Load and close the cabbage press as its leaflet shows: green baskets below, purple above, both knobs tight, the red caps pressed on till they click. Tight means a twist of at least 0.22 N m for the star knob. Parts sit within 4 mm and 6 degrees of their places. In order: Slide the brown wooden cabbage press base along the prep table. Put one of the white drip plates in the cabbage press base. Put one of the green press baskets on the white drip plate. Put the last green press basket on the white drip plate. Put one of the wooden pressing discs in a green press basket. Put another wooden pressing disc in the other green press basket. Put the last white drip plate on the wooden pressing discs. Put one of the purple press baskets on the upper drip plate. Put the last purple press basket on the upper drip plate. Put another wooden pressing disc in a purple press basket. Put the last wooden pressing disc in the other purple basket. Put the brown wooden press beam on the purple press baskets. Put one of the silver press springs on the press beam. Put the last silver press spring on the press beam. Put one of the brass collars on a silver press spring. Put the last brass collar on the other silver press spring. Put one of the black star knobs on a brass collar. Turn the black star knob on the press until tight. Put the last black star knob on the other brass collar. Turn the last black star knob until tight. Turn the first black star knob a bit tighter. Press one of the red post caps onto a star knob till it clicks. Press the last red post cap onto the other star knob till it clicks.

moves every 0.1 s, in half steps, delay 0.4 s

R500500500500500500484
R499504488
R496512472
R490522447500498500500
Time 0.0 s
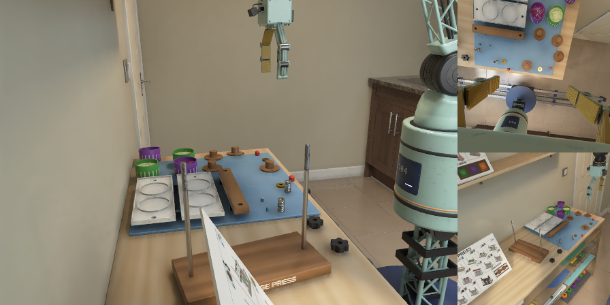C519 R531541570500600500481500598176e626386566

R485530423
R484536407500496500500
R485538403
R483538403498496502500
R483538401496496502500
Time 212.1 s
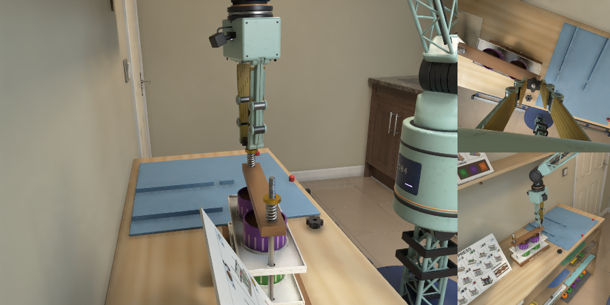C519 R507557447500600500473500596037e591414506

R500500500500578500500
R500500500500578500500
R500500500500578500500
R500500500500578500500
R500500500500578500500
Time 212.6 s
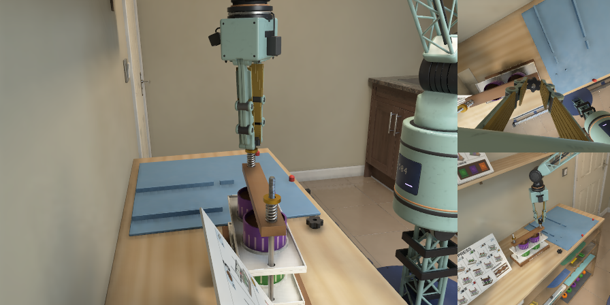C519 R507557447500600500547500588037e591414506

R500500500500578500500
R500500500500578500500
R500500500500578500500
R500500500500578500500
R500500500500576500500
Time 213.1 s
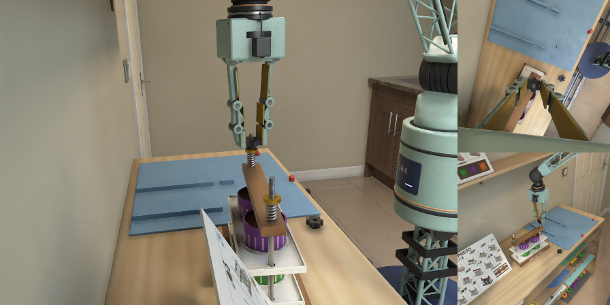C519 R507557447500600500595500532037e591414506

R500500500500572500500
R500500500500566500500
R500500500500544500500
R500500500500518500500
hold
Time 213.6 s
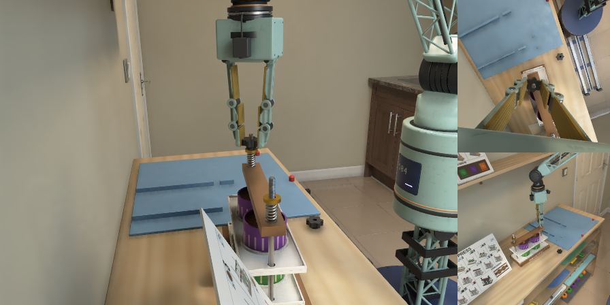C519 R507557447500600500591500458037e591414506

hold
R500500500500500500514
R500500500500500500511
hold
hold
hold
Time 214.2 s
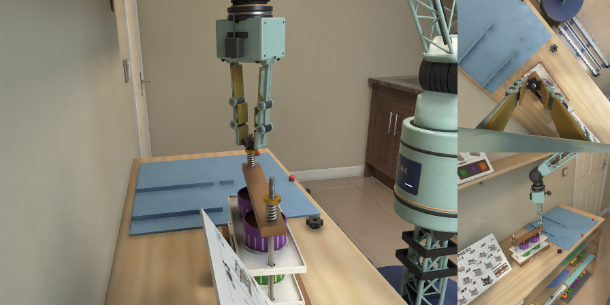C519 R507557447500600500576500435037e591414506

hold
R500500500500490500500
R500500500500466500500
R500500500500444500500
R500500500500430500500
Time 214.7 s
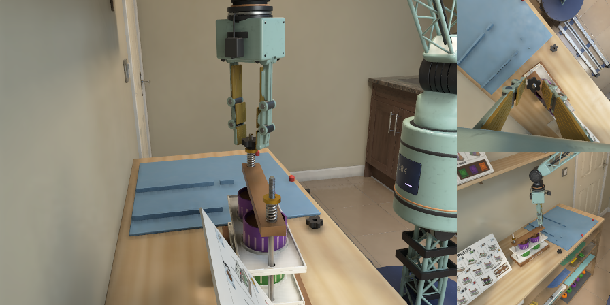C519 R507557447500600500576500435048e591414506

R500500500500424500500
R500500500500424500500
R500500500500422500500
R500500500500422500500
R500500500500422500500
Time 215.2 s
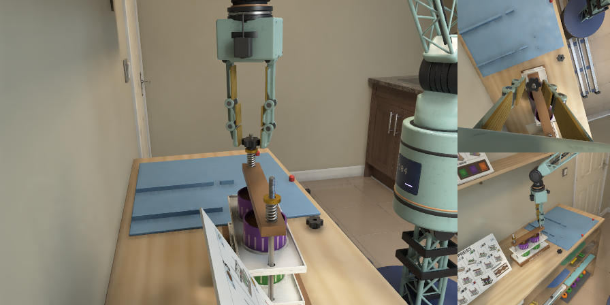C519 R507557447500600500597500476048e591414506

R500500500500424500500
R500500500500422500500
R500500500500422500500
R500500500500424500500
R500500500500422500500
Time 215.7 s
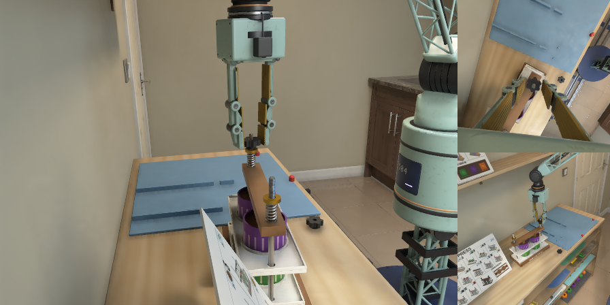C519 R507557447500600500587500550048e591414506

R500500500500422500500
R500500500500422500500
R500500500500424500500
R500500500500424500500
R500500500500422500500
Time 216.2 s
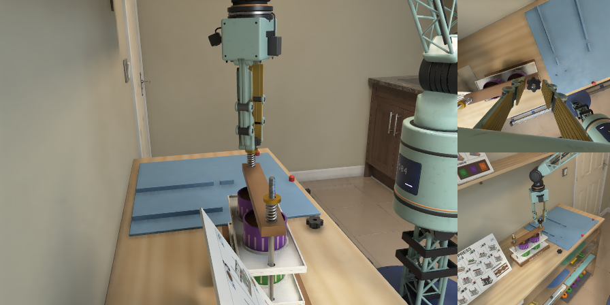C519 R507557447500600500528500596048e591414506

R500500500502422500500
R500500500502422500500
R500502500500422500500
R500500500500422500500
R500500500500424500500
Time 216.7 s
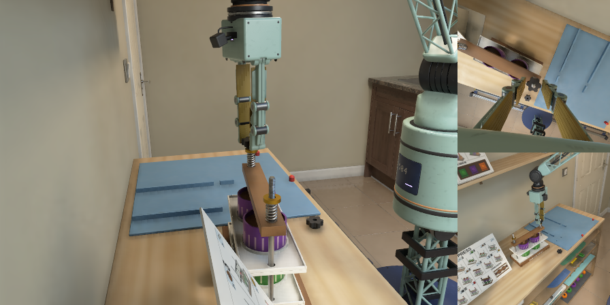C519 R507557447500600500454500589048e591414506

R500500500500424500500
R500500500500422500500
R500500500500422500500
R500500500500422500500
R500500500500422500500
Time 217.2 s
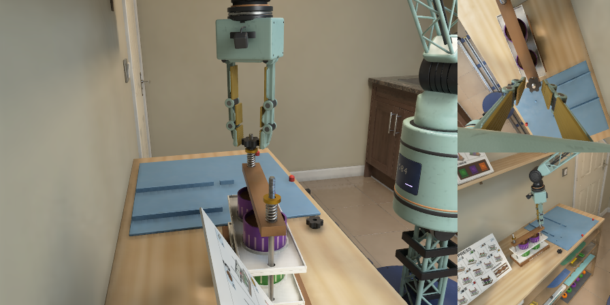C519 R507557447500600500406500533048e591415506

R500500500500422500500
R500500500500422500500
R500500500500424500500
R500500500500424500500
R500500500500422500500
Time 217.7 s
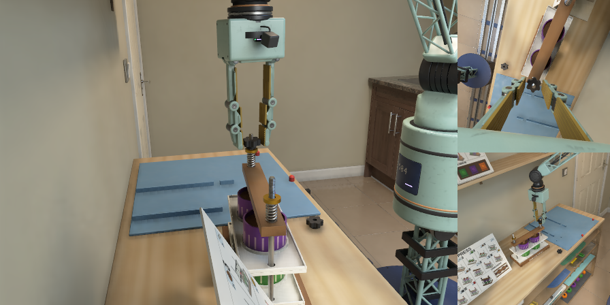C519 R507557447500600500409500459048e591415506

R500500500500428500500
R500500500500440500500
R500500500500466500500
R500500500500490500500
hold
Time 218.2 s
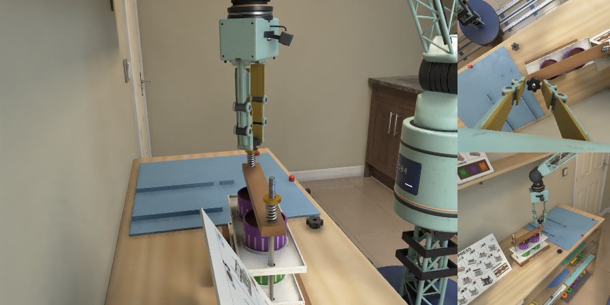C519 R507557447500600500462500408048e591414506

R500500500500500500483
hold
hold
hold
R500500500500506500500
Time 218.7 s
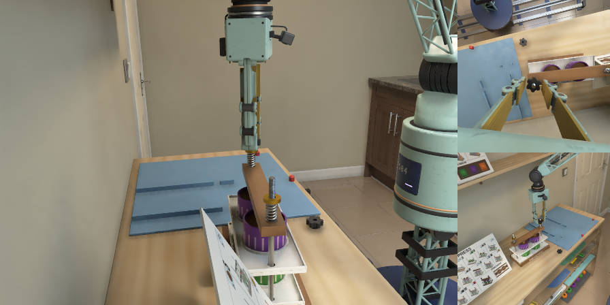C519 R507557447500600500483500401048e591414506

R500500500500528500500
R500500500500552500500
R500500500500568500500
R500500500500576500500
R500500500500578500500
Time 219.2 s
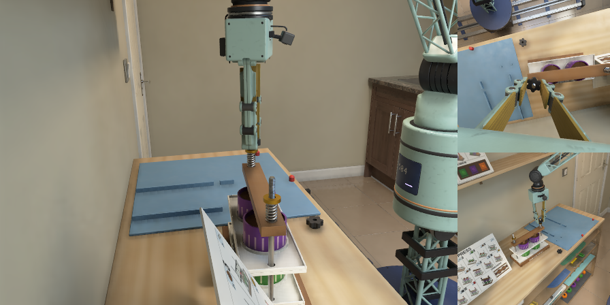C519 R507557447500600500478500402037e591414506

R500500500500578500500
R500500500500578500500
R500500500500576500500
R500500500500576500500
R500500500500578500500
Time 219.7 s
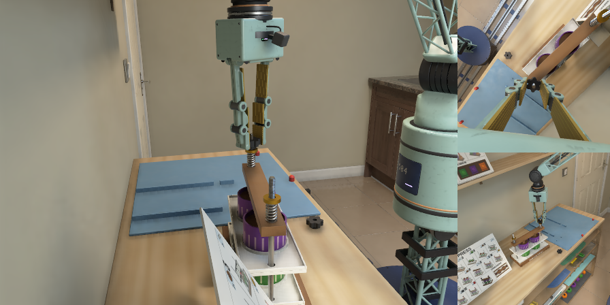C519 R507557447500600500421500439037e591415506

R500500500500578500500
R500500500500578502500
R500500500500578502500
R500500500500576500500
R500500500500576500500
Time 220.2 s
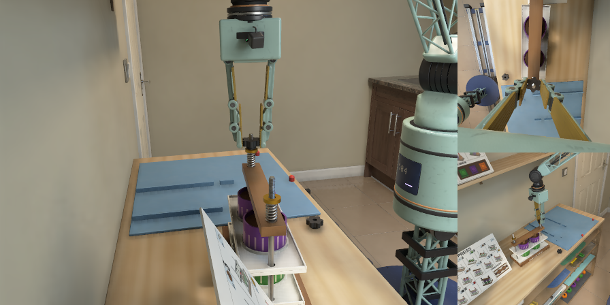C519 R507558447500600500400500510037e591415506

R500500500500578500500
R500500500500578500500
R500500500500578500500
R500500500500578500500
R500500500500578500500
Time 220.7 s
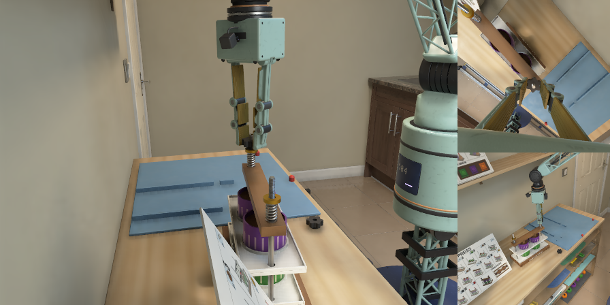C519 R507558447500600500434500575037e591415506

R500500500500576502500
R500500500500576502500
R500500500500578500500
R500500500500578500500
R500500500500578500500
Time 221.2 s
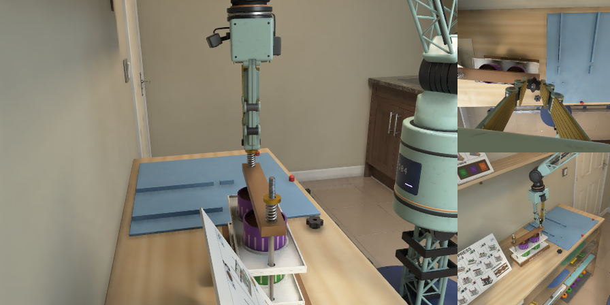C519 R507558447500600500505500600037e591415506

R500500500500578500500
R500500500500576500500
R500500500500576500500
R500500500498578500500
R500500500498578500500
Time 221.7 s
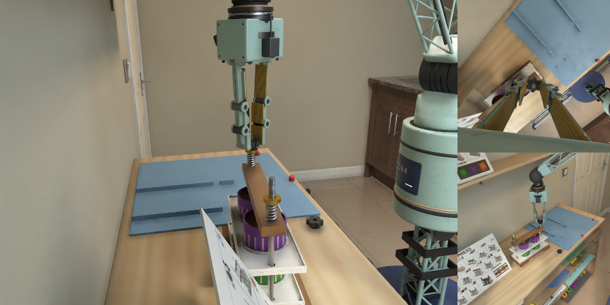C519 R507558447500600500572500569037e591414506

R500500500500578500500
R500500500500578500500
R500500500500576500500
R500500500500572500500
R500500500500564500500
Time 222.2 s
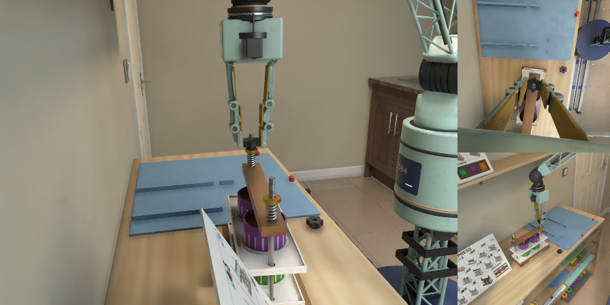C519 R507558447500600500600500501037e591415506

R500500500500542500500
R500500500500516500500
hold
hold
R500500500500500500514
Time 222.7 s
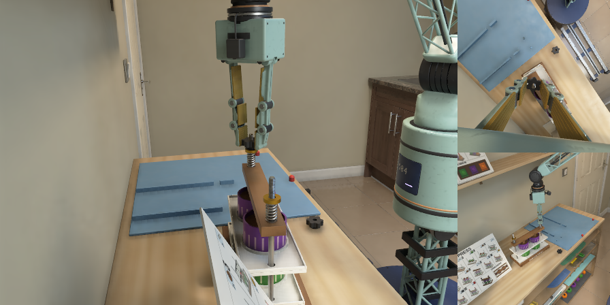C519 R507558447500600500579500439037e591415506

R500500500500500500511
hold
hold
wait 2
R500500500500490500500
R500500500500464500500
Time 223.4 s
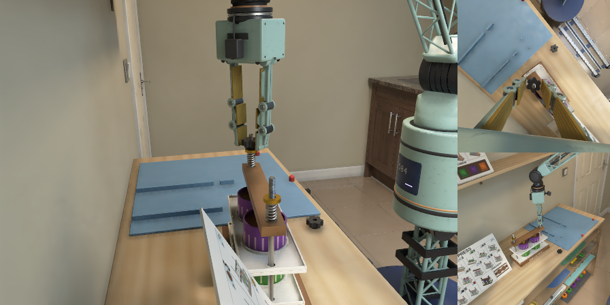C519 R507558447500600500577500436049e591415506

R500500500500442500500
R500500500500428500500
R500500500500422500500
R500500500500422500500
R500500500500422500500
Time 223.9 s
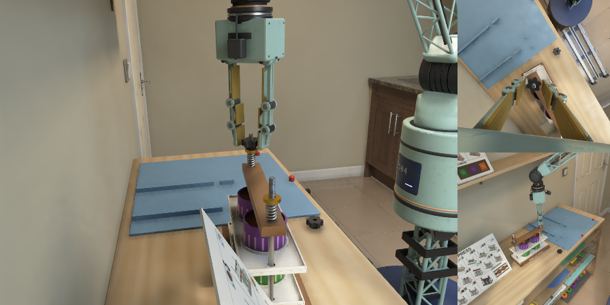C519 R507558447500600500587500451048e591415506

R500500500500422500500
R500500500500422500500
R500500500500424500500
R500500500500424500500
R500500500500422500500
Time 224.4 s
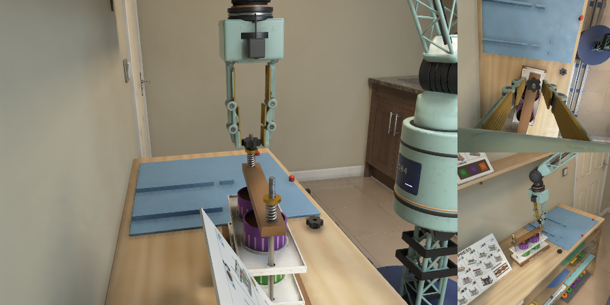C519 R507558447500600500597500524048e591415506

R500500500500422500500
R500500500500424500500
R500500500500422500500
R500500500500422500500
R500500500500422500500
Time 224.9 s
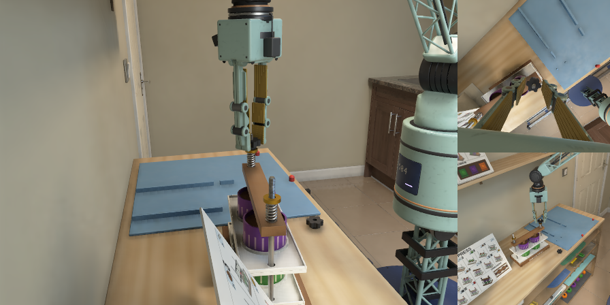C519 R507558447500600500554500584048e591414506

R500500500500424500500
R500500500502422500500
R500500500502422500500
R500502498500422500500
R500500500500424500500
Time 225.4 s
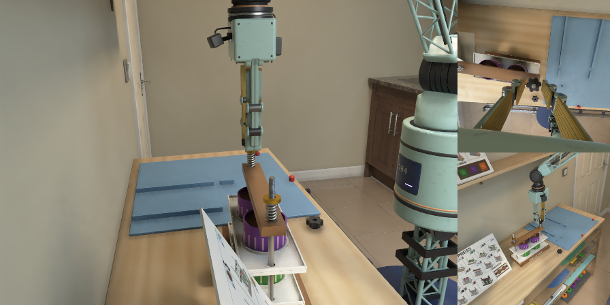C519 R507558447500600500481500598048e591414506

R500500500500424500500
R500500500500422500500
R500500500500422500500
R500500500500422500500
R500500500500422500500
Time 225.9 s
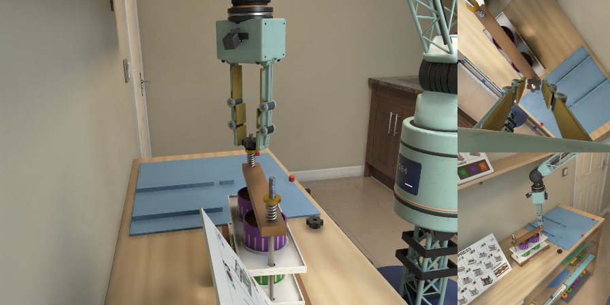C519 R507558447500600500419500559048e591415506

R500500500500424500500
R500500500500422500500
R500500500500422500500
R500500500500422500500
R500500500500422500500
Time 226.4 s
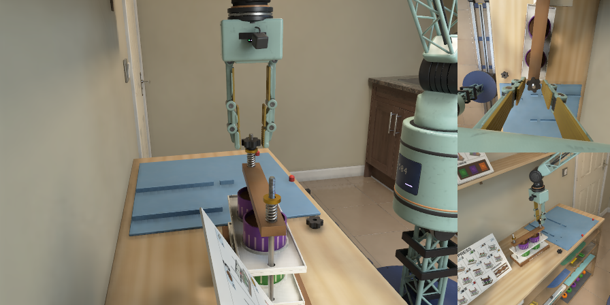C519 R507558447500600500401500486048e591415506

R500500500500422500500
R500500500500424500500
R500500500500430500500
R500500500500442500500
R500500500500468500500
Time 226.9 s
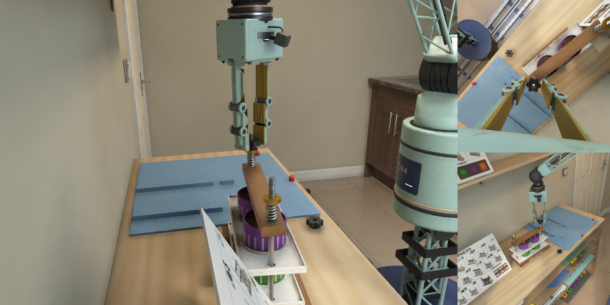C519 R507558447500600500438500421048e591415506

hold
hold
R500500500500502500483
hold
hold
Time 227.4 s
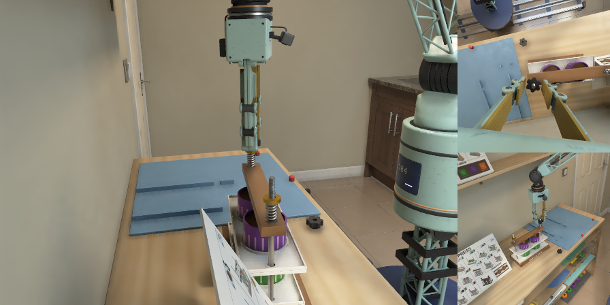C519 R507558447500600500484500401048e591415506

hold
hold
hold
R500500500500506500500
R500500500500528500500
R500500500500554500500
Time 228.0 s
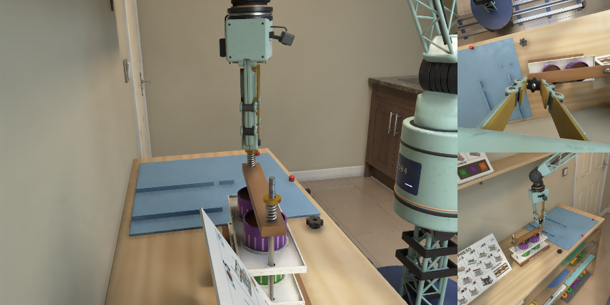C519 R507558447500600500483500401037e591415506

R500500500500570500500
R500500500500574500500
R500500500500576500500
R500500500500578500500
R500500500500576500500
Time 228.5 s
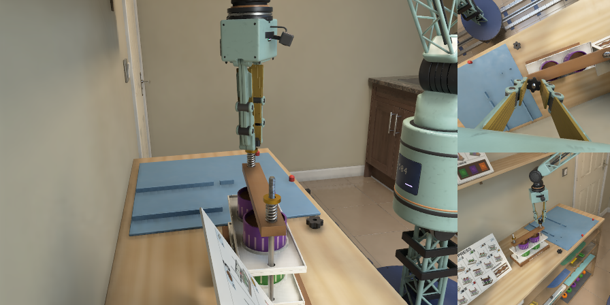C519 R507558447500600500455500411037e591415506

R500500500500576500500
R500500500500578500500
R500500500500578500500
R500500500500576500500
R500500500500576500500
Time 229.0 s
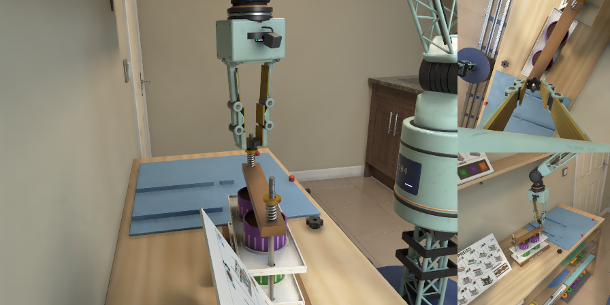C519 R507558447500600500406500465037e591415506

R500500500500578500500
R500500500500578500500
R500500500500578500500
R500500500500576500500
R500500500500576500500
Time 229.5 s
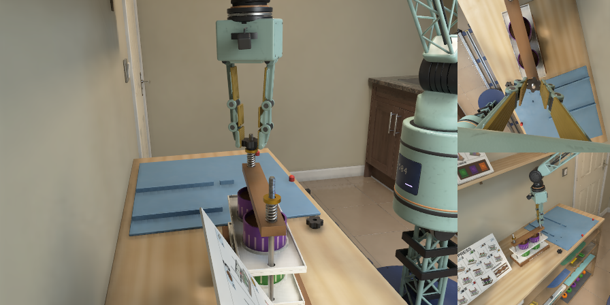C519 R506558447500600500408500538037e591415506

R502500500500578500500
R502500500500576500500
R502500500500576500500
R500500500500578500500
R502500500500578500500
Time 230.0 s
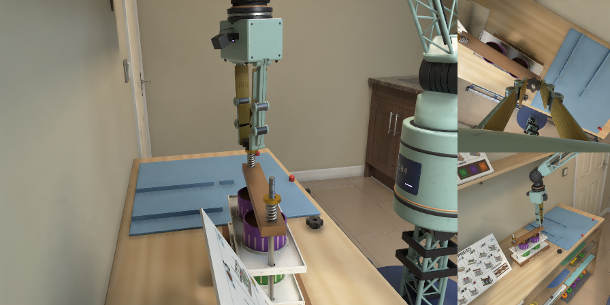C519 R506558447500600500459500591037e591415506

R502500500500576500500
R502500500500576500500
R500500500500578500500
R500500498500578500500
R500500498500576500500
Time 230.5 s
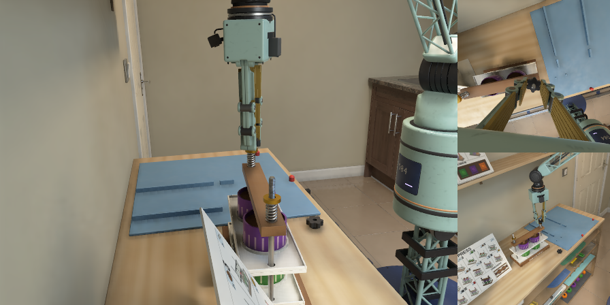C519 R506558447500600500533500594037e591415506

R500500498500576500500
R500500498500576500500
R500500498500578500500
R500500498500578500500
R500500498500574500500
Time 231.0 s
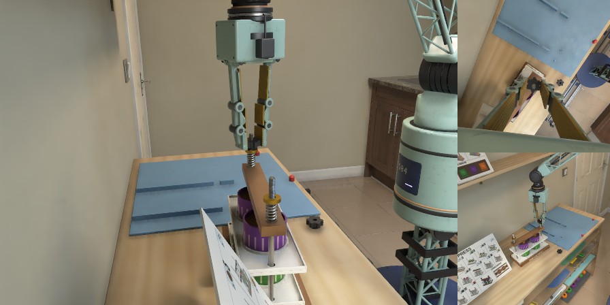C519 R507558448500600500589500546037e591415506

R500500498500568500500
R500500498500552500500
R500500498500524500500
hold
hold
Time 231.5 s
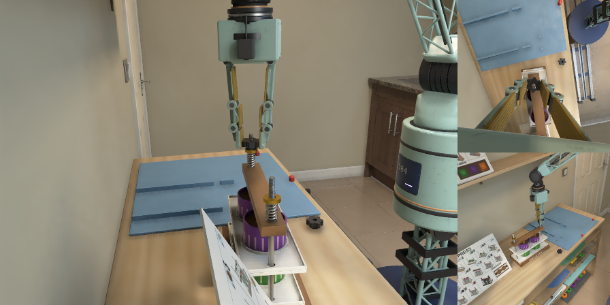C519 R507558448500600500597500474037e591415506

R500500498500500500514
R500500498500500500513
hold
R500500500
hold
hold
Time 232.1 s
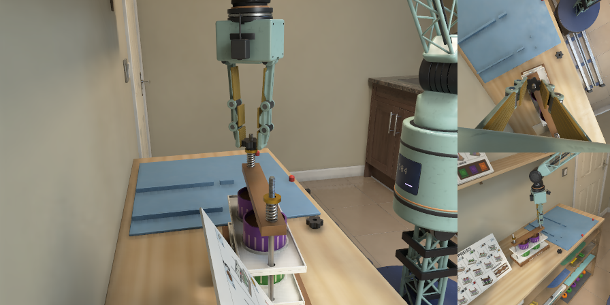C519 R507558447500600500591500458038e591415506

hold
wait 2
R500482500
R500464500500498500506
R506446504
R509442509500498500500
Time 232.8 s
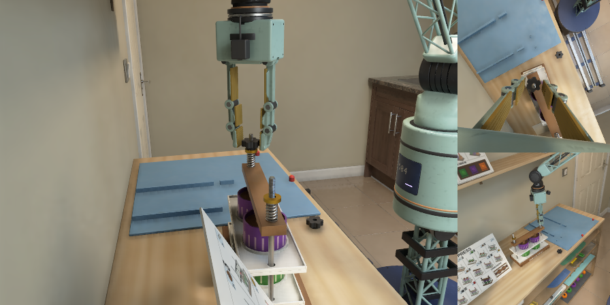C519 R507558447500600500591500458050e591415506

R529460522500494500500
R548492535500490500500
R561528538500482500500
R568554535500474498500
R564572527502470498500
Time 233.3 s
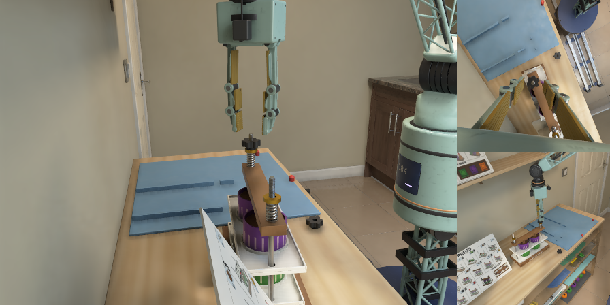C519 R508548448500600500591500459056e595411509

R557578518502470498500
R551582512502468498500
R548588507500466498500
R546590505500468498500
R546588505500468500500
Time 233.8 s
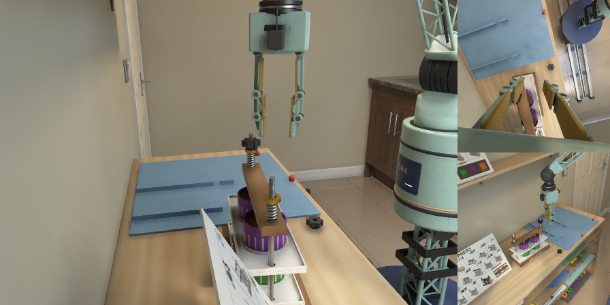C519 R524557457499600500598501478056e603404514

R544588503500468500500
R544586503500468500500
R538582503500472498500
R532570502498476498500
R518552501498486500500
